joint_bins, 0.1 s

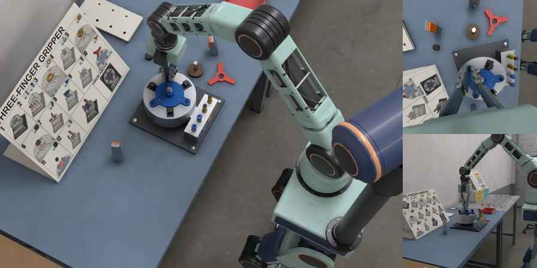R joints 13 39 2 94 -2 47 76, 549 -100 130, -1 0 -100, -100 -7 1, 8. Torso joints 411. Base. Camera 49 682 1849, 17 -35 -92, -89 -47 1

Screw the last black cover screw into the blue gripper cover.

120 127 117 130 136 126 162 0 128 128 128 128
